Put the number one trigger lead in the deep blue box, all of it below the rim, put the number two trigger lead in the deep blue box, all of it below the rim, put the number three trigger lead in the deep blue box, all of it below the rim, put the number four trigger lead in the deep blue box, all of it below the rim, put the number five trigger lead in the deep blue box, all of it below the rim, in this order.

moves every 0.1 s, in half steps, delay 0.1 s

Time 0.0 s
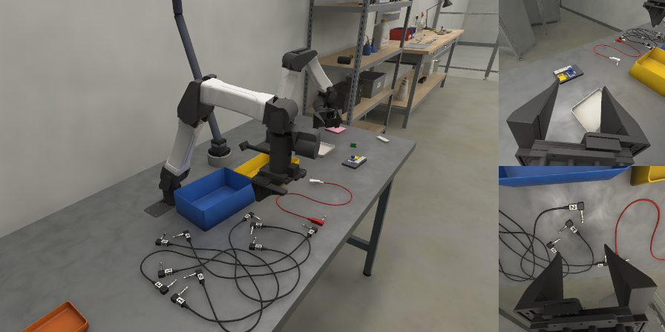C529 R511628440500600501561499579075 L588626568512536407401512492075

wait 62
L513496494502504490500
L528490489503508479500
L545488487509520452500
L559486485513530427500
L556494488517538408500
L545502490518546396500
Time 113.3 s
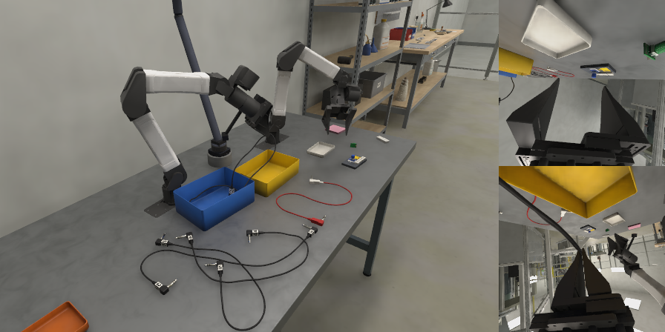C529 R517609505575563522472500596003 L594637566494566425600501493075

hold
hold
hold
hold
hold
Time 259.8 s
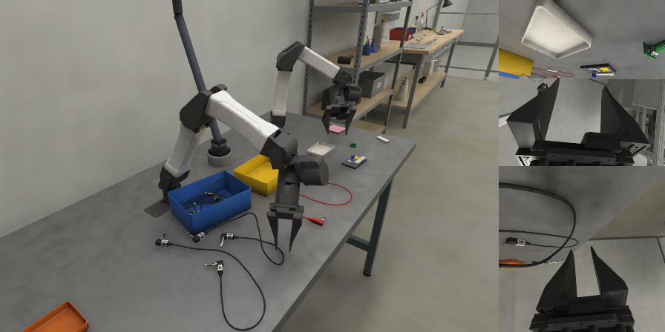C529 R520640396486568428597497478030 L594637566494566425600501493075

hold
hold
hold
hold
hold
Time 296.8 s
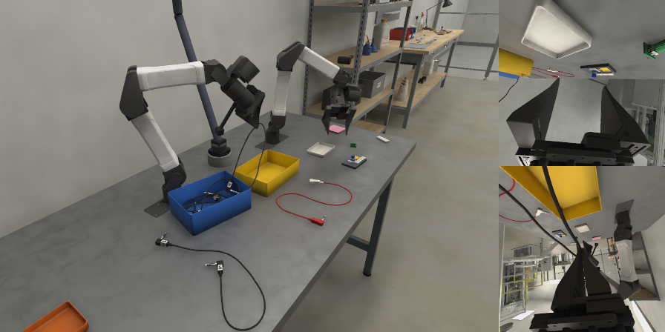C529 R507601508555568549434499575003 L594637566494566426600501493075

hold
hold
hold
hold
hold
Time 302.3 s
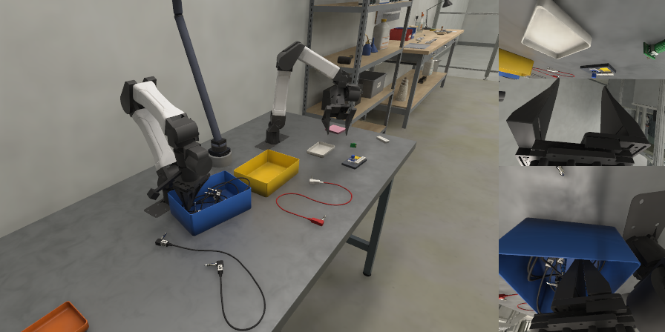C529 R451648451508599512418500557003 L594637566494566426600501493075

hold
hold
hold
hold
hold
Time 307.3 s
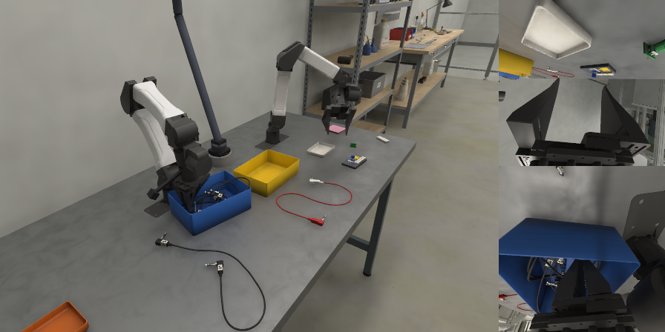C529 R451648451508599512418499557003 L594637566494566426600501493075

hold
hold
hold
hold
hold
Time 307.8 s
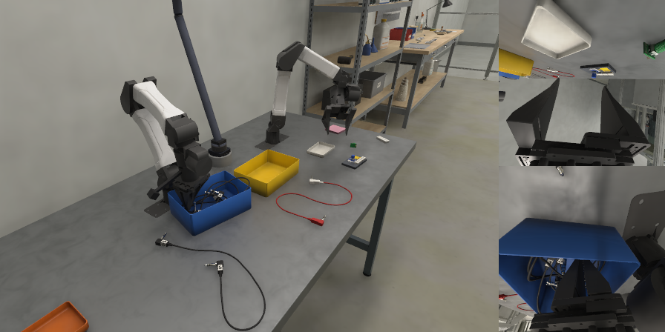C529 R451648451508599512418499557003 L594637566494566426600501493075

hold
hold
hold
hold
hold
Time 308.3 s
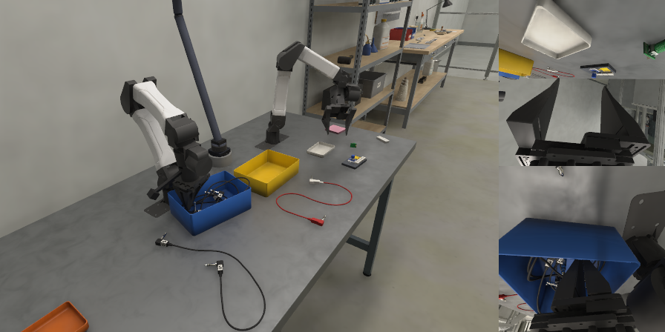C529 R451648451508599512418499557003 L594637566494566426600501493075

hold
hold
R499504496499498501518
hold
hold
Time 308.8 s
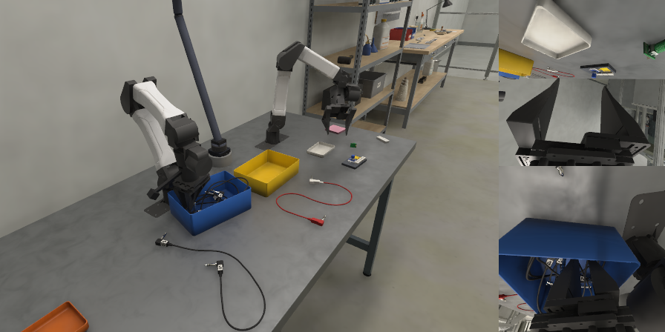C529 R451648451508599512418499557021 L594637566494566426600501493075

hold
R499502496499498501504
R501490501
R505474509500500500516
R515450516500504497500
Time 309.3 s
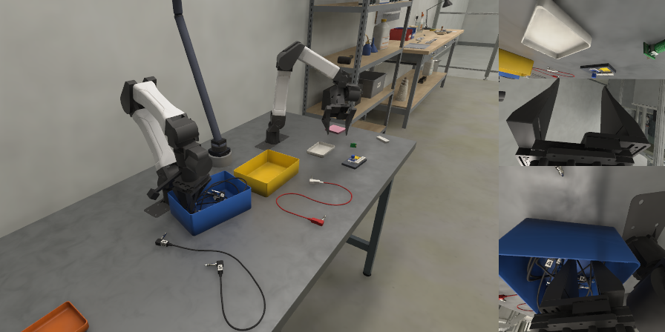C529 R451648451507599512418499557036 L594637566494566426600501493075

R524428524503508497521
R535416528504514496500
R540418539508524501500
R552428556510534502500
R565440568510542502481
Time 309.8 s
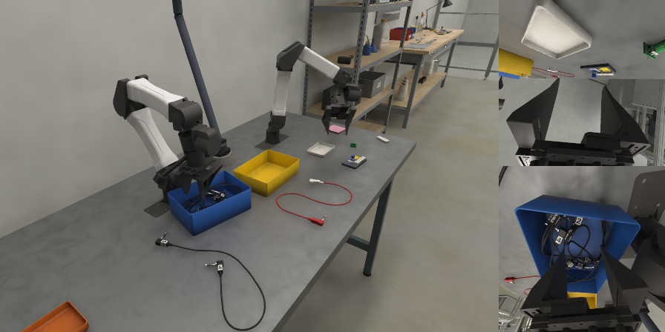C529 R458636453512599511418504557062 L594637566494566426600501493075

R570458577508548503500
R566476575507554505470
R558490563504552502500
R551498546500548500500
R539498527
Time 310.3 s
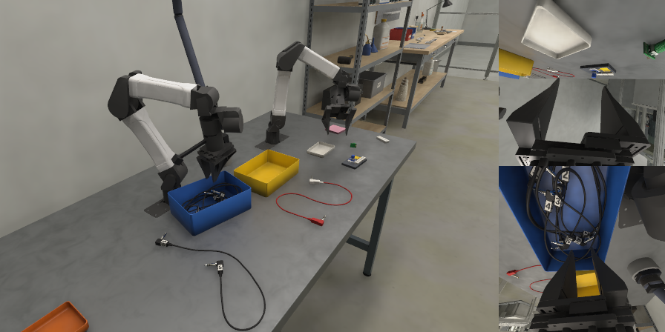C529 R471630468511599513430498571030 L594637566494566426600501493075

hold
R520494501
hold
hold
hold
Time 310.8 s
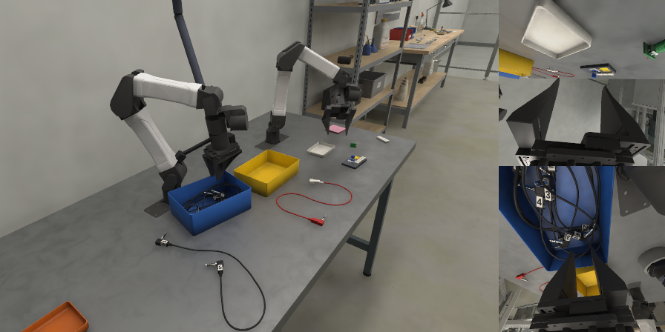C529 R472630469512599512437498578030 L594637566494566426600501493075

hold
hold
hold
hold
hold
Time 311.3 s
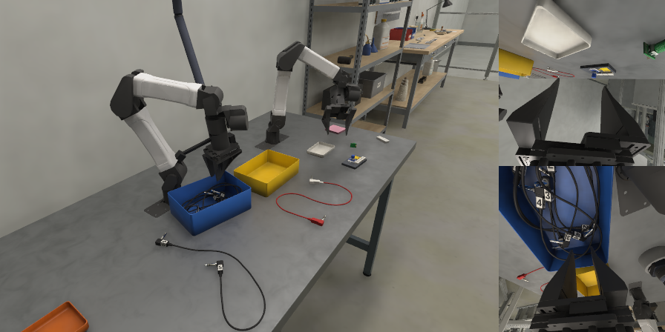C529 R472630469512599512438498578030 L594637566494566426600501493075

hold
R513494497499502496500
hold
hold
hold
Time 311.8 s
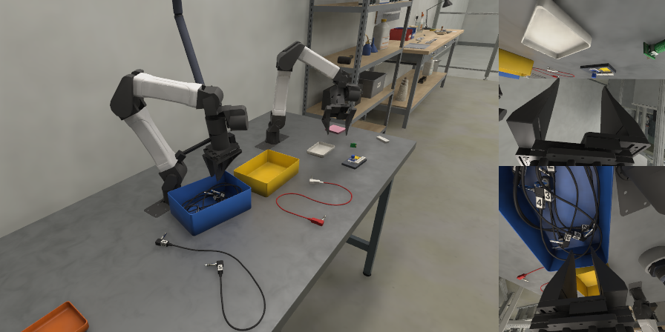C529 R472630469512599512438498579030 L594637566494566426600501493075

hold
hold
hold
hold
hold
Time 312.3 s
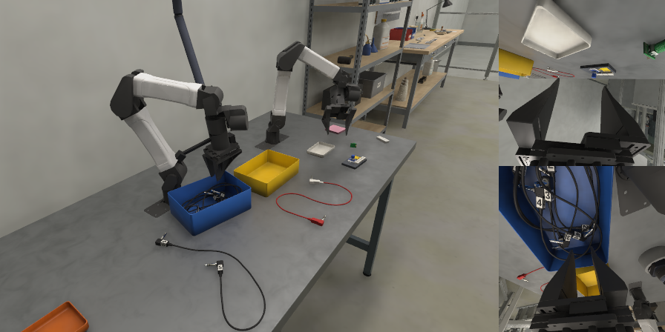C529 R472630469512599512438498579030 L594637566494566426600501493075

hold
hold
hold
hold
hold
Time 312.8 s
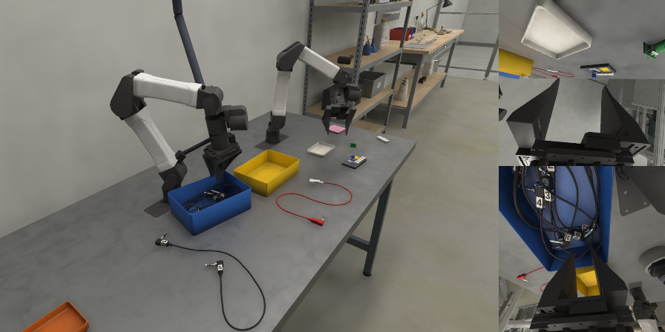C529 R472630469512599512438498579030 L594637566494566426600501493075

hold
hold
hold
hold
hold
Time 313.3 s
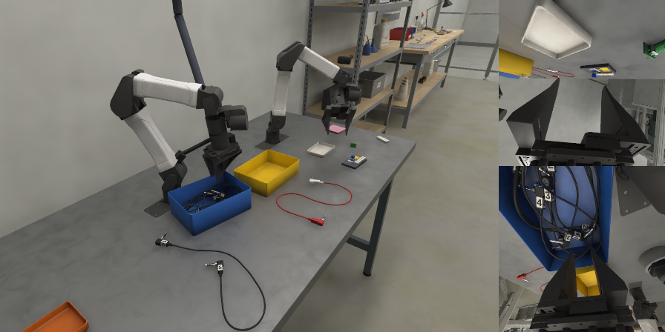C529 R472630469512599512438498579030 L594637566494566426600501493075

hold
hold
hold
hold
hold
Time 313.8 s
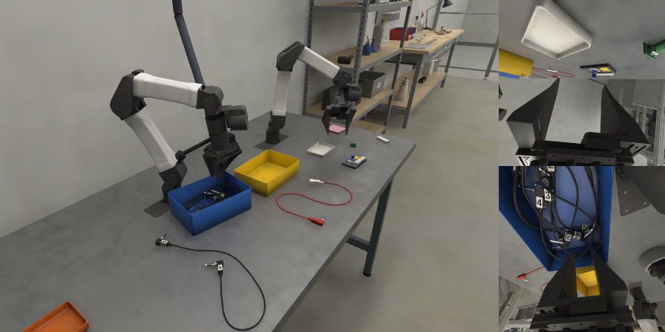C529 R472630469512599512438498579030 L594637566494566426600501493075

hold
hold
hold
hold
hold
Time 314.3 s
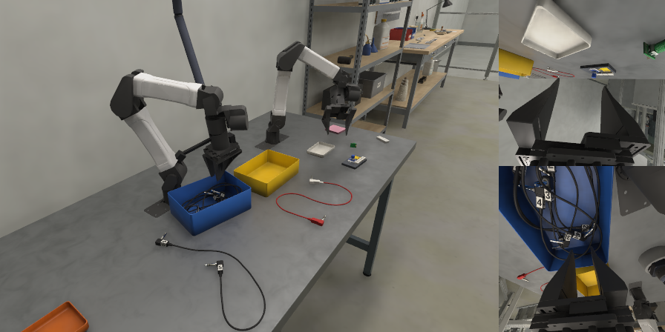C529 R472630469512599512438498579030 L594637566494566426600501493075

hold
hold
hold
hold
hold
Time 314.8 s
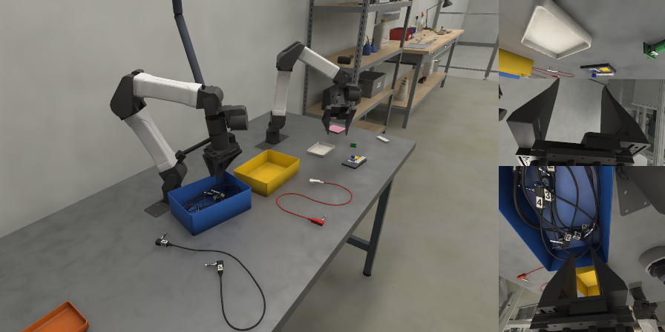C529 R472630469512599512438498579030 L594637566494566426600501493075

hold
hold
hold
hold
hold
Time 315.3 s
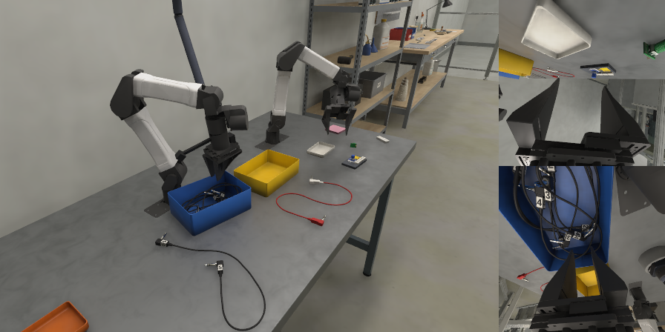C529 R472630469512599512438498579030 L594637566494566426600501493075

R518488487498512494500
R526482475499526493500
R543470452501550489500
R555462430500572484500
R561462412500586482500
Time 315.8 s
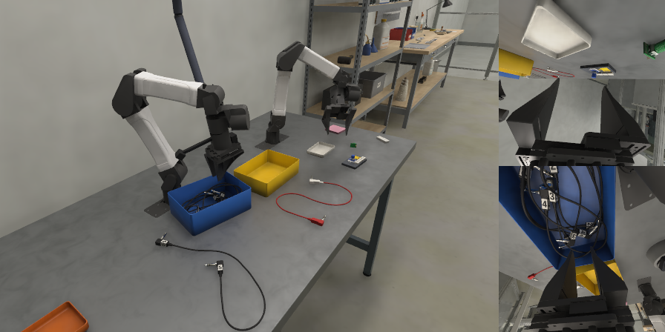C529 R475628465515598510449499586030 L594637566494566426600501493075

R560466399496594480500
R558474387493598480500
R559482376489600478500
R558492366483602475500
R557498356478602472500
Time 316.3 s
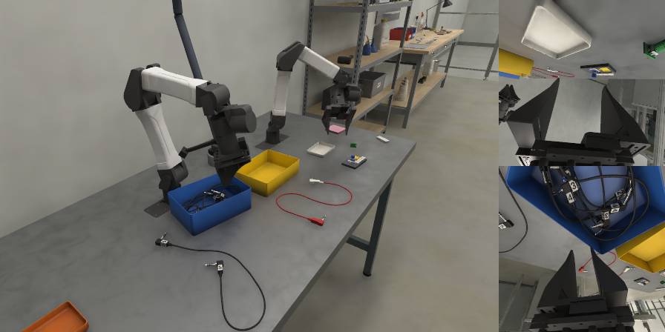C529 R484624445527596494508504600030 L594637566494566426600501493075

R559504352472602469500
R562506347468602464500
R565502341467600457500
R566502335466600453500
R560510335466598447500
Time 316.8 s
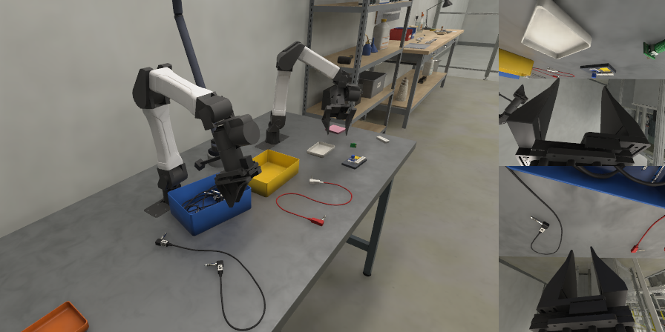C529 R490626423530590468556511582030 L594637566494566426600501493075

R552526342465594445500
R538556365466584450500
R522584395470572460500
R512584426476556470500
R509566447480542478500
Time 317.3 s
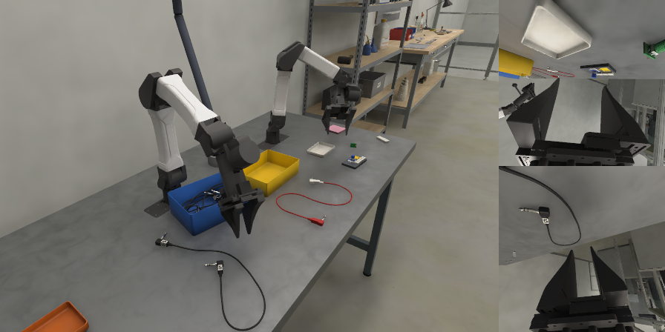C529 R496638401526575439590503543030 L594637566494566426600501493075

R510532457481528482500
hold
hold
hold
hold
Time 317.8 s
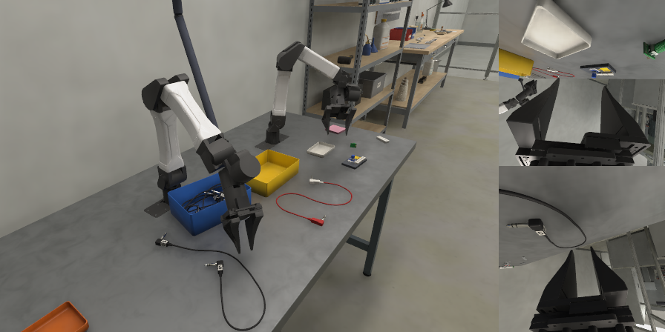C529 R497641397525569432594499533030 L594637566494566426600501493075

hold
hold
hold
hold
hold
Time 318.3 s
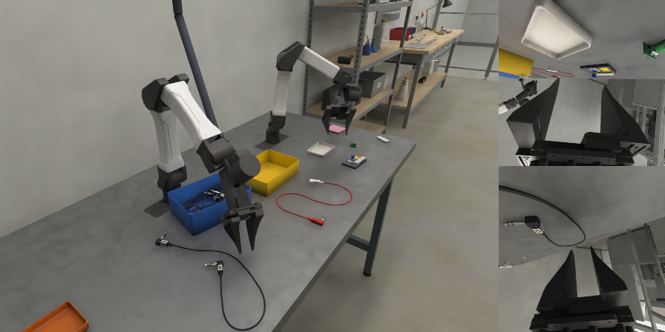C529 R498641396525568431594498533030 L594637566494566426600501493075

hold
hold
hold
hold
hold
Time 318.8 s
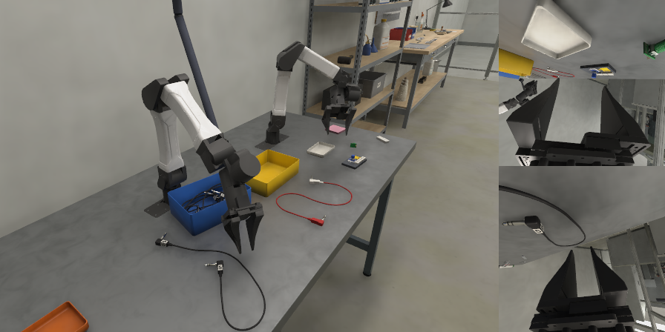C529 R498641396525568431594498533030 L594637566494566426600501493075

hold
hold
hold
hold
hold
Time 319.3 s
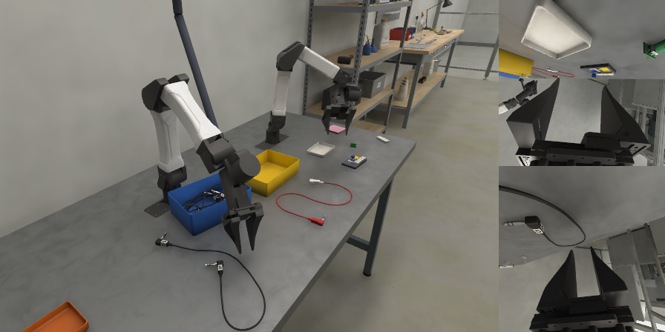C529 R498641396525568431594498533030 L594637566494566426600501493075

hold
hold
hold
hold
hold
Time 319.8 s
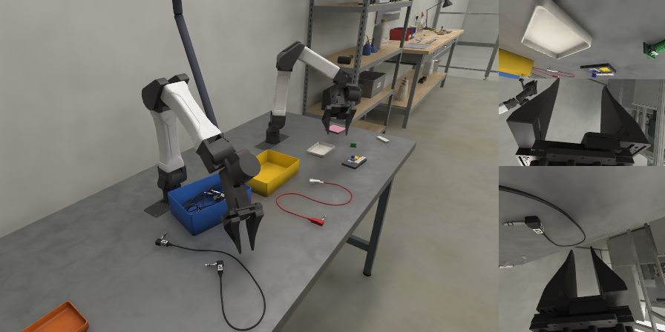C529 R498641396525568431594498533030 L594637566494566426600501493075

hold
hold
hold
hold
hold
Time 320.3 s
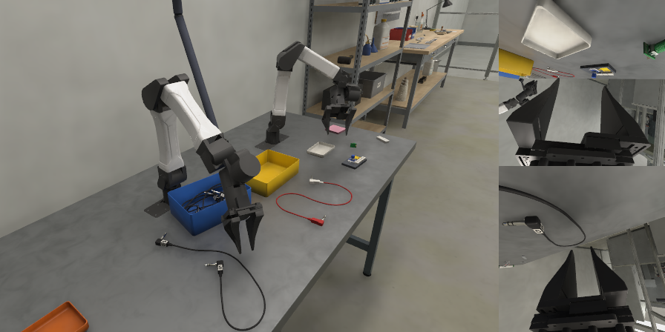C529 R498641396525568431594498533030 L594637566494566426600501493075

hold
hold
hold
hold
hold
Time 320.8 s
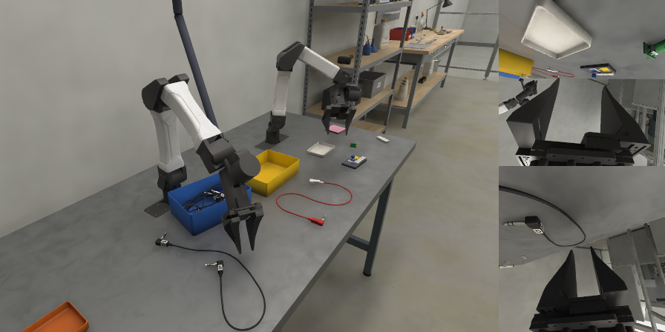C529 R498641396525568431594498533030 L594637566494566426600501493075

hold
hold
hold
hold
hold
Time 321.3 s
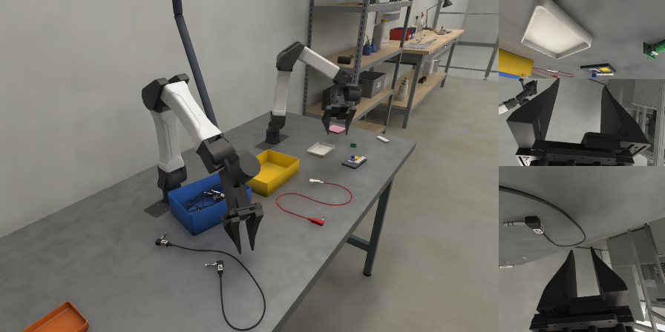C529 R498641396525568431594498533030 L594637566494566426600501493075

hold
hold
hold
hold
hold
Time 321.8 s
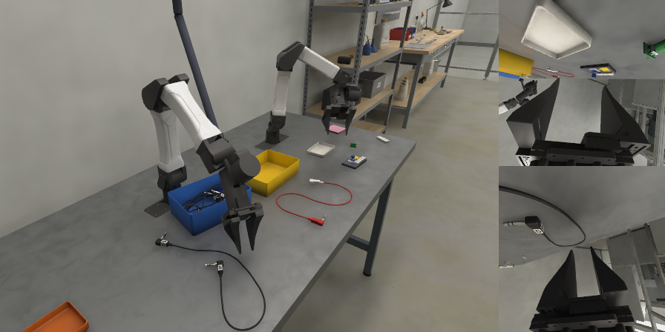C529 R498641396525568431594498533030 L594637566494566426600501493075

hold
hold
hold
hold
hold
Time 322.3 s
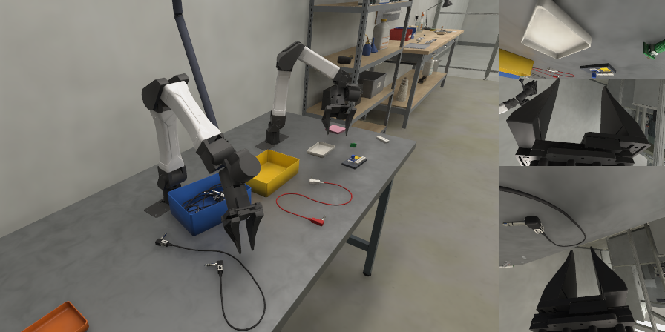C529 R498641396525568431594498533030 L594637566494566426600501493075

hold
hold
hold
hold
hold
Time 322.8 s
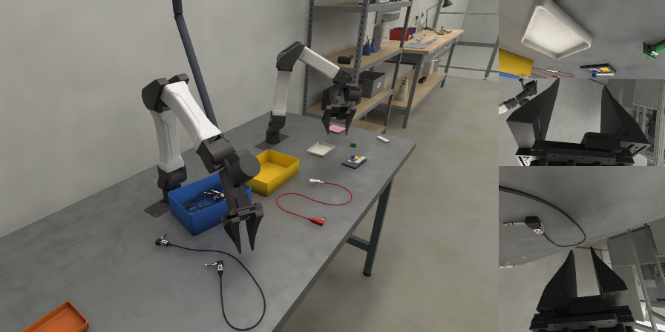C529 R497641396525568431594499533030 L594637566494566426600501493075

hold
hold
hold
hold
hold
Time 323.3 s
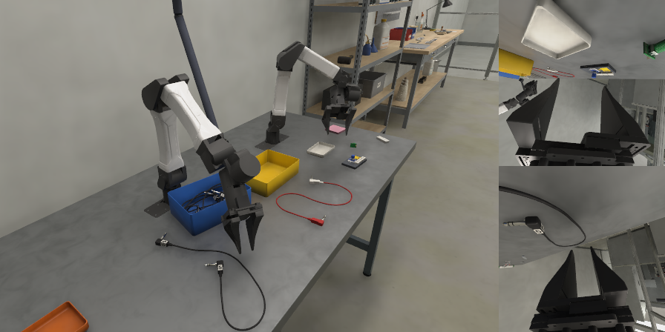C529 R497641396525568431594499533030 L594637566494566426600501493075

hold
hold
R493522495
R493536493500506500500
R492558488
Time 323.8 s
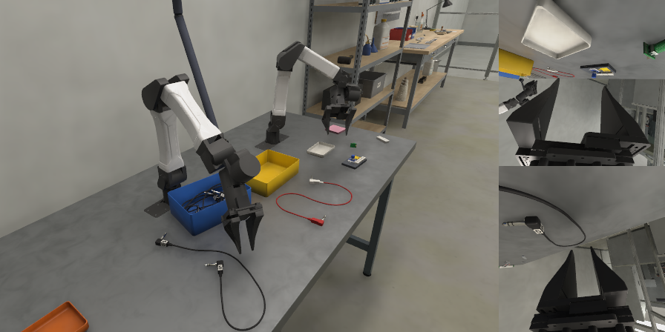C529 R498641396525567431594498533030 L594637566494566426600501493075

R490578485501508501500
R490578485
R494566487
R497546487495506497500
R502534487
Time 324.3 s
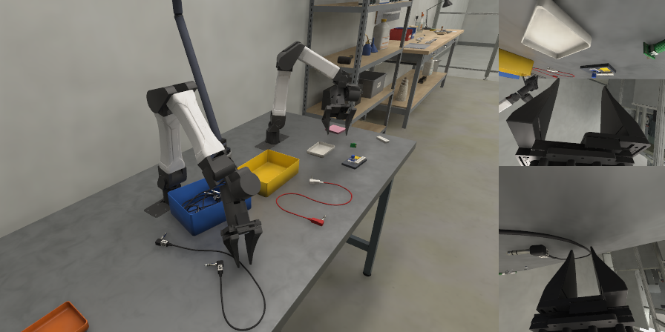C529 R496653396522570432595500531030 L594637566494567426600501493075

R501530489
R499534493496504496497
hold
R495534494500504500497
hold
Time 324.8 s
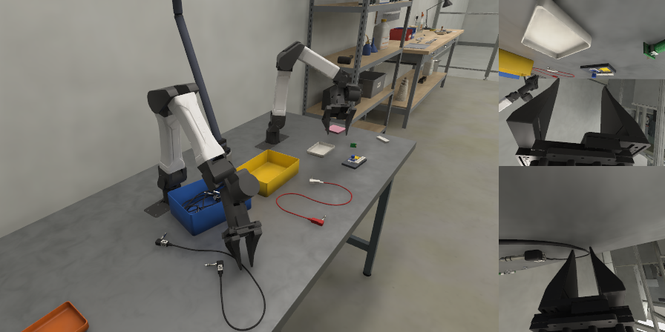C529 R497654394525567430595498531023 L594637566494566426600501493075

R492534497503504503497
hold
R492534499503504503497
R490534501
R490534501504504502497
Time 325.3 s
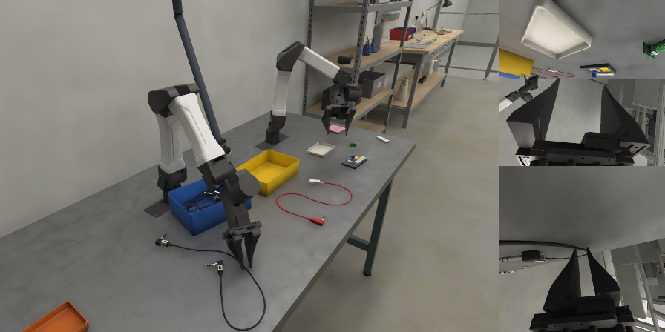C529 R498654394525566429595498531017 L594637566494567426600501493075

R489534502505504503500
R490534504505504503497
hold
R488534505505504503497
hold
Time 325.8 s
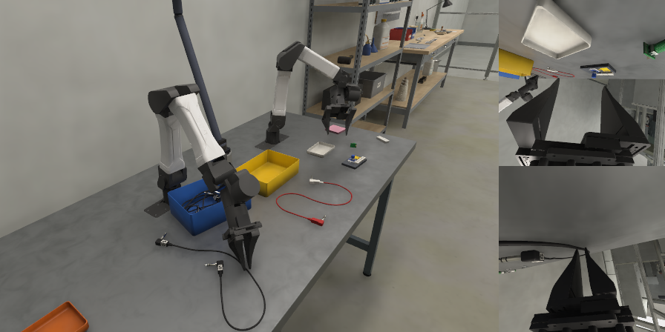C529 R498654393525565428595498531007 L594637566494567426600501493075

R488534505507504505497
hold
R487534506
hold
hold
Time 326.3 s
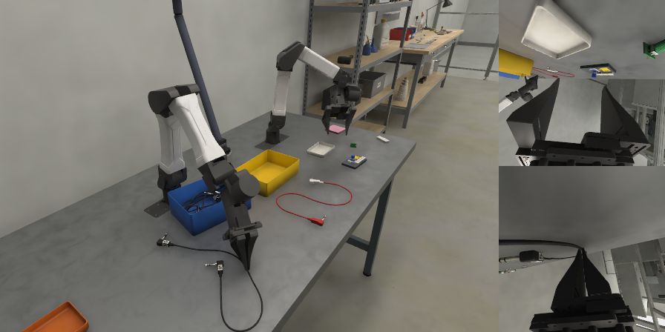C529 R498654393525565428595497531003 L594637566494567426600501493075

hold
hold
R487518506505502503500
R487494506
R487450506503498503500
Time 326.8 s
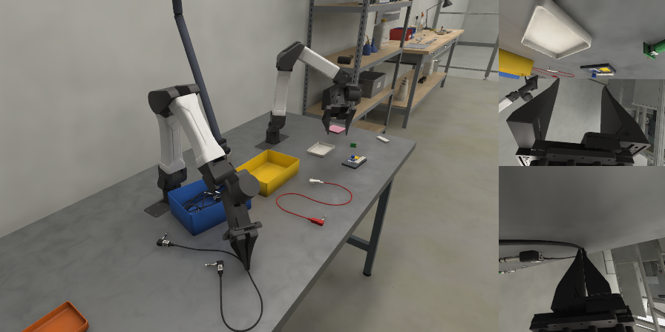C529 R498653393525565428595497531003 L594637566494567426600501493075

R490400506503492503500
R493344504500480503500
R502298496496470498500
R502284496494460500500
R494294508498456504500
